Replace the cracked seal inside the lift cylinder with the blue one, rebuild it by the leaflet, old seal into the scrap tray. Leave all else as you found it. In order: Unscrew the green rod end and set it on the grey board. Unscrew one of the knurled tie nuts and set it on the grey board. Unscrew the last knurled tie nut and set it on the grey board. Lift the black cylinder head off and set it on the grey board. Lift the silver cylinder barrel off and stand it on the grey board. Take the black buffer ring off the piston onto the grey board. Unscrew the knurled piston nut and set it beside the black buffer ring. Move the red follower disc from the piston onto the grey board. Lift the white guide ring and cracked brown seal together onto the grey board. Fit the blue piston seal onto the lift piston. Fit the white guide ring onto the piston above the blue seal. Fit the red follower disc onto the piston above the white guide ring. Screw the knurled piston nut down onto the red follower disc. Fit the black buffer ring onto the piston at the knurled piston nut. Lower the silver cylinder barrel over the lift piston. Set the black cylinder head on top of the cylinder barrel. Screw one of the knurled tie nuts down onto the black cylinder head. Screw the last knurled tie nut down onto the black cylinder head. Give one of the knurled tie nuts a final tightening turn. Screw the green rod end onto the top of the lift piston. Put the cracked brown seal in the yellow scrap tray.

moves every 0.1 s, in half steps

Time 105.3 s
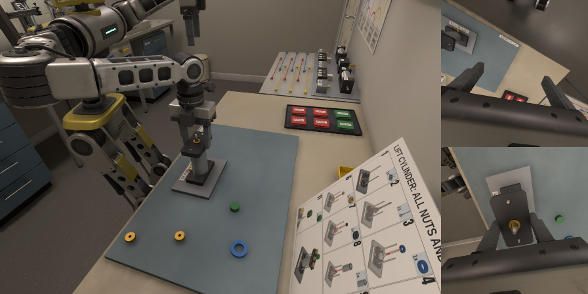C537 R482598384500600500595500468056e421534346 L479545457500600500506500600110e463507525

R500450500
R500440500
R500448500
R500466500
R500482500
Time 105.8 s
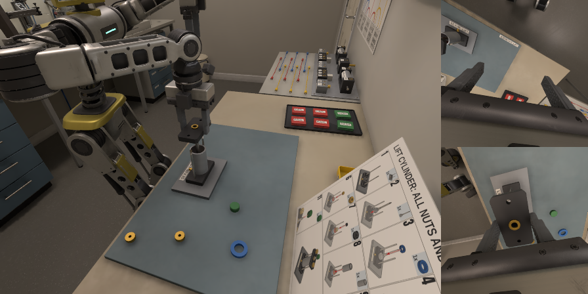C537 R482586384500600500595500468056e421530346 L479545457500600500506500600110e463507525

hold
hold
hold
R502486500
R509474498
R532468490
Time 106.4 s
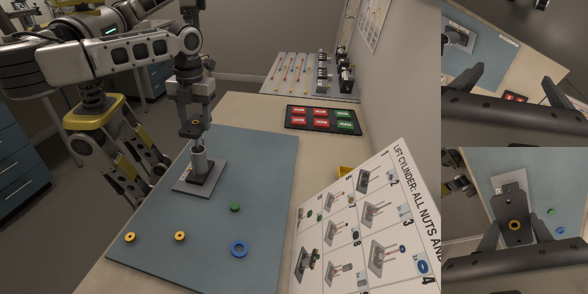C537 R484582383500600500595500468056e421530347 L479545457500600500506500600110e463507525

R561476481
R578500476
R582528475500500500500e553502534
R572554477e551512534
R559574480e543522530
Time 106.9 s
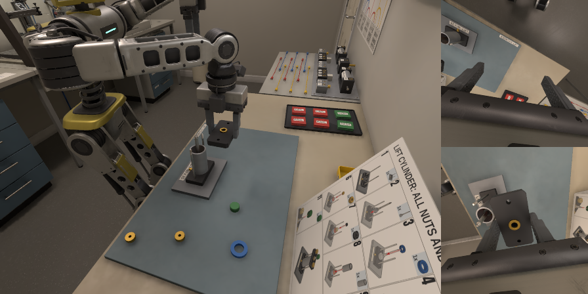C537 R503588377499600500595501467056e434530354 L479545457500600500506500600110e463507525

R546588482
R541590485
R539592487
R539592489
R535590488
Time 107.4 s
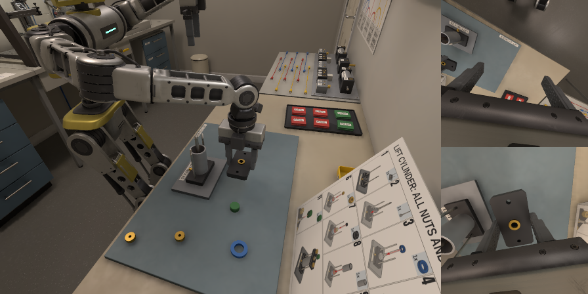C537 R513610374500600500595501467056e443540363 L479545457500600500506500600110e463507525

R528586491
R517570495
R507552497
R502532498
R500520500
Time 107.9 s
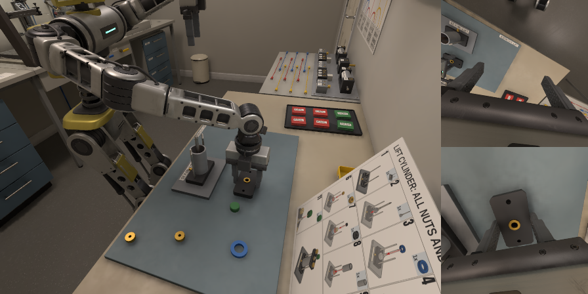C537 R517627372500600500595500467056e448550371 L479545457500600500506500600110e463507525

hold
R500502500500500500523
R500502500
hold
hold
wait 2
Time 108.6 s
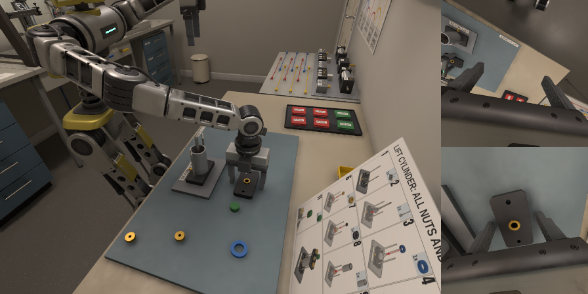C537 R517628372500600500595500467079e449550372 L479545457500600500506500600110e463507525

R500486500
R500470500
R498450500
R494436501
R485424505
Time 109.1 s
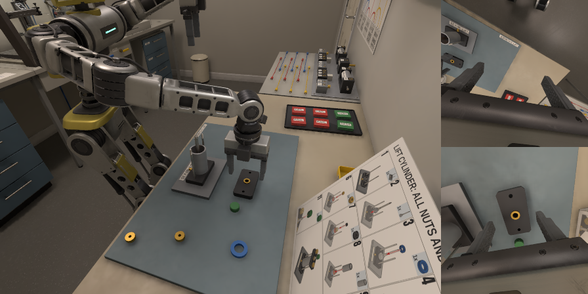C537 R516616372500600500595500467079e447545368 L479545457500600500506500600110e463507525

R474418507500500500497
R464412509
R459410513
R457410514
R454410516502500502496e468454474
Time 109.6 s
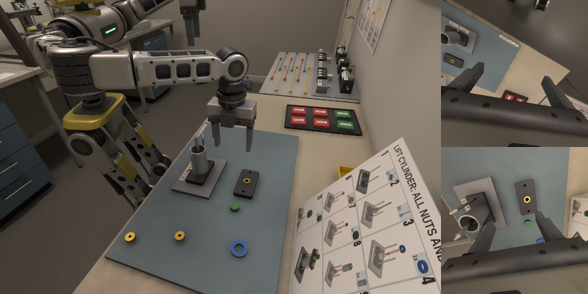C537 R507595375501600500595499468076e437534357 L479545457500600500506500600110e463507525

R446418518e462458473
R435430520500500502497e457476470
R422452524e449488466
R416476527e449496468
R428510525e456506473
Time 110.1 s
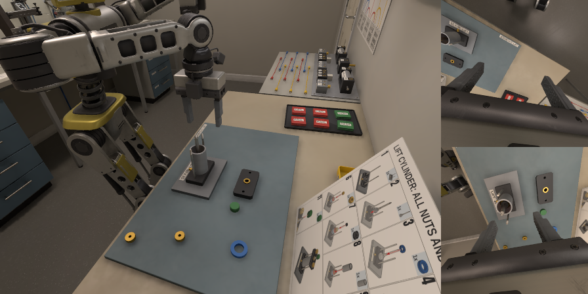C537 R489579381501600500595499468069e425527349 L479545457500600500506500600110e463507525

R448536519e471514482
R472544509e485514491
R491534502
R500518500
hold
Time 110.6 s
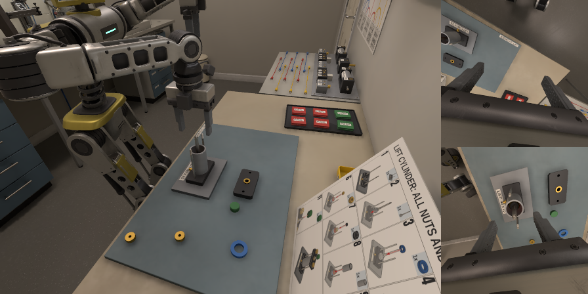C537 R482587384500600500595500468069e421530346 L479545457500600500506500600110e463507525

hold
hold
R500510500
R500522500
R500538500
R500552500
